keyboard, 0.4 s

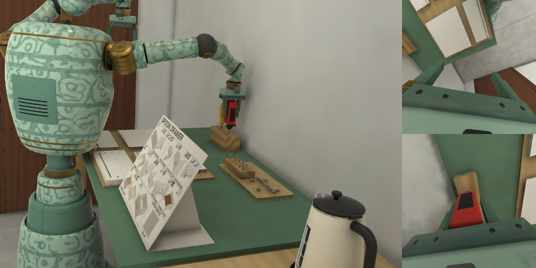R 166 483 1987, -2 100 2, -94 -1 -35, 51. L -343 205 2076, 1 100 0, -96 0 27, 110. Base. Camera 644, 2 28 96, 100 -7 0

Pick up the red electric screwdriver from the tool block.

R> f1 x19
